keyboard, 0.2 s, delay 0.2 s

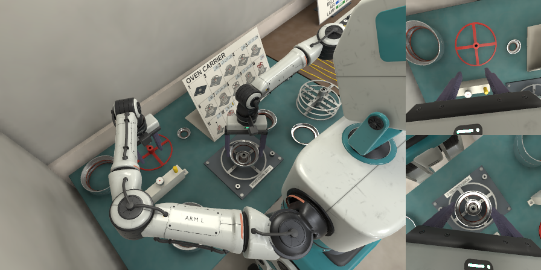R 87 819 455, -1 98 -20, -100 0 5, 108. L -257 774 443, -1 100 2, 76 -1 65, 69. Base. Camera 895, -7 83 55, 100 8 0

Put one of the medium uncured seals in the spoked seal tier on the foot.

R> x10 L> a48 f2 s2 i3 e6 j1
